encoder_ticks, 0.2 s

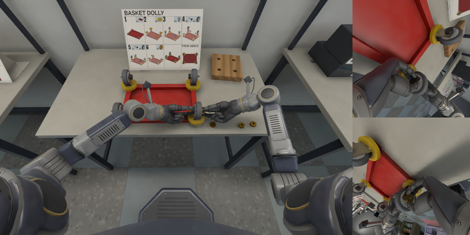R joints 53 33 -53 83 79 -94 93, 472 -122 87, -4 100 0, 14 0 -99, 17, tips 10 31 124, 25 61 125, 7 65 125, -10 42 56, -22 42 51. L joints 47 44 -92 95 72 -41 115, 470 -60 86, 4 -100 0, -42 -2 91, 14, tips 21 -31 124, 25 -59 126, 6 -62 125, -10 -41 56, -22 -42 51. Torso joints 552. Base. Head 0 57. Camera 104 0 599, 54 0 -84, 0 -100 0
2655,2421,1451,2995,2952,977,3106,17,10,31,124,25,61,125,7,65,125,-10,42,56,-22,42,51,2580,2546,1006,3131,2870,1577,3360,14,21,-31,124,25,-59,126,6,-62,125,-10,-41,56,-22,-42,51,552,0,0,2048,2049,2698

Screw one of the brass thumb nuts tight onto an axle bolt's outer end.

2655,2420,1451,2993,2954,975,3104,2,24,61,111,22,49,120,6,49,118,-10,43,55,-22,42,51,2580,2544,1005,3133,2866,1579,3359,0,12,-58,113,21,-43,119,5,-50,119,-10,-43,55,-21,-41,51,552,0,0,2048,2049,2698
